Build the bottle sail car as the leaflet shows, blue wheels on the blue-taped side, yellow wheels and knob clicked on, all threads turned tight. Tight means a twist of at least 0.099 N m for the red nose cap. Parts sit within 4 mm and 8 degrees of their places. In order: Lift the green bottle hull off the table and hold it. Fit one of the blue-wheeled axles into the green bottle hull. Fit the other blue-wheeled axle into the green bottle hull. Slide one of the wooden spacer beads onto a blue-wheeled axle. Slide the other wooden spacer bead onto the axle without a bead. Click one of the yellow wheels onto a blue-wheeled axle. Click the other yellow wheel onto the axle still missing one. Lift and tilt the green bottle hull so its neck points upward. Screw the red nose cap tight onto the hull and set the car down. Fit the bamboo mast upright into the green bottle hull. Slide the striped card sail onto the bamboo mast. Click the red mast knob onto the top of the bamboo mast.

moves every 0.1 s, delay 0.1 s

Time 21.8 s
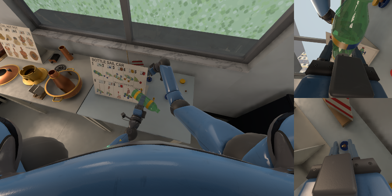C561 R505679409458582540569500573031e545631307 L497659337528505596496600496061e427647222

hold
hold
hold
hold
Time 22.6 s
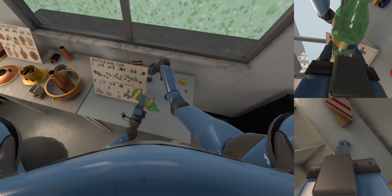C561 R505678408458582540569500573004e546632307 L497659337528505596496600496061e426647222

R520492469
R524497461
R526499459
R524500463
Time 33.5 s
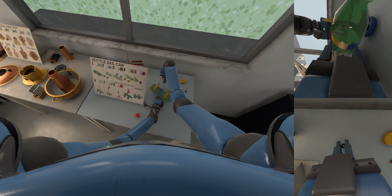C561 R539689407501594535600500495014e549631308 L529687367529505596497600496061e461651259

R487465475499516500500
R487471473499518500500
R487478473500518500500
R486484473500517500500
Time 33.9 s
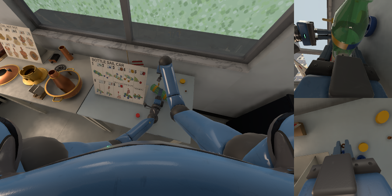C561 R533674396509594533596500472014e545636301 L529687367529504596497600496061e461651259

R486490473499517500500
R487494475499516500500
R490497480500513500500
R493499485500510500500
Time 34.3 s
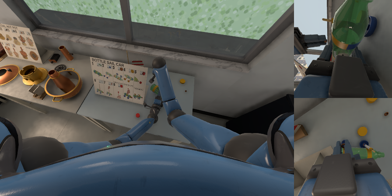C561 R528669385517594530586500449014e541639295 L529687367529504596497600496061e461651259

R496500492
R499500498500502500500
hold
hold
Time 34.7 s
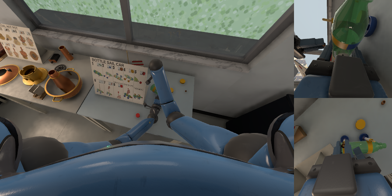C561 R526669381520594528581501441014e540640294 L529687367529504596497600496061e461651259

hold
R500502500
R501504500
R501505500
R501505500
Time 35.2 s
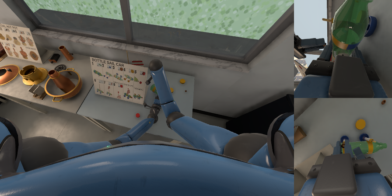C561 R526670381520594528580500441014e540640293 L529687367529504596497600496061e461651259

R500505500
R500505500
R500505499
R500505499
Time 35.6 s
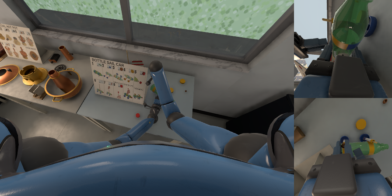C561 R526672381520594528580500441014e541640293 L529687367529505596497600496061e461651259

R500505500
R500504500
R500504500
R500505500
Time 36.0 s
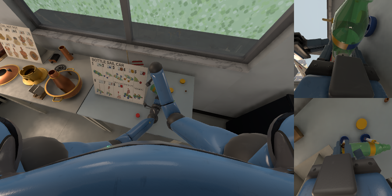C561 R526675381520594528580501441014e541641292 L529687367529505596497600496061e461651259

R500505500500500500514
hold
hold
hold
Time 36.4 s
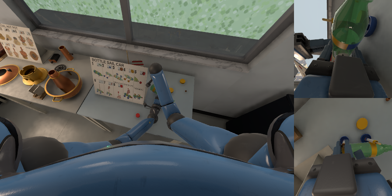C561 R526676381520594528580500441014e541641292 L529687367529505596497600496061e461651259

hold
hold
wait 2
R499490498
R499481496500500500504
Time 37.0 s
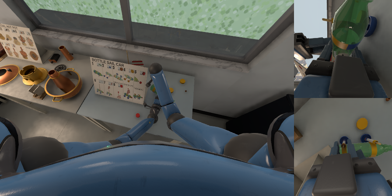C561 R526676381520594528580501441028e541641292 L529687367529505596497600496061e461651259

R506478492500500499500
R516481487501501498500
R529489481502502498500
R539496478502503498500
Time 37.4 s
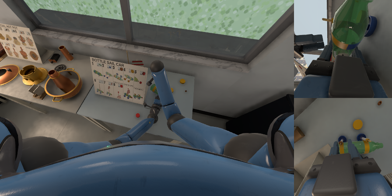C561 R529668377521593529580500440032e542642290 L529687367529504596497600496061e462651259

R545502479503503498500
R546506484503503497500
R546512491502503497500
R545518498503502497500
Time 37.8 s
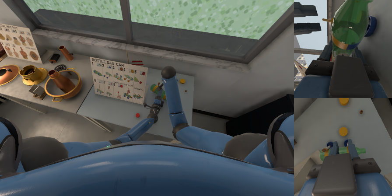C561 R548668369525591532578500437032e549648280 L529687367529504596497600496061e461651259

R544522504503502497500
R543524508502503497500
R540525511502503497500
R536525512503502498500
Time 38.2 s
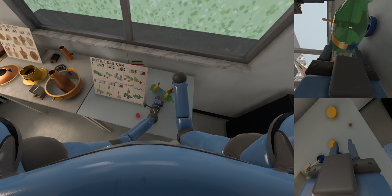C561 R567677371530589534575500434032e555649275 L529687367529505596497600496061e461651259

R530522512503501498500
R525519510502501498500
R518513508501501499500
R512509506501501499500
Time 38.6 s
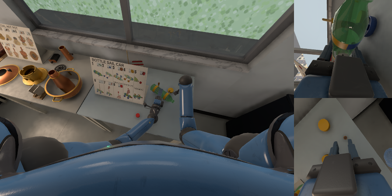C561 R581687376533587536574500432032e558649276 L529687367529505596497600496061e461651259

R507504503
R502501501
hold
hold
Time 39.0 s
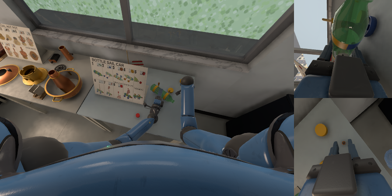C561 R585690377534587536573500432032e559649277 L529687367529504596497600496061e461651259

hold
hold
R501507501
R503514502
R504517503
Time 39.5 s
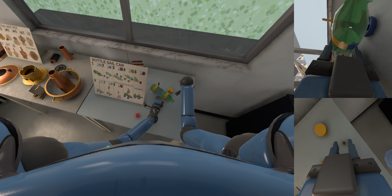C561 R585692378534587536573500432032e559649277 L529687367529504596497600496061e461651259

R503516503
R502514502
R502511501
hold
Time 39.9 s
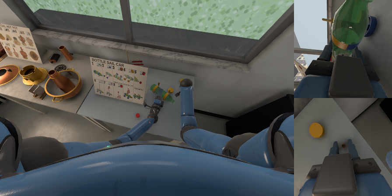C561 R586699379535587536573500432032e559648278 L529687367529505596497600496061e461651259

hold
R500500500500500500478
hold
hold
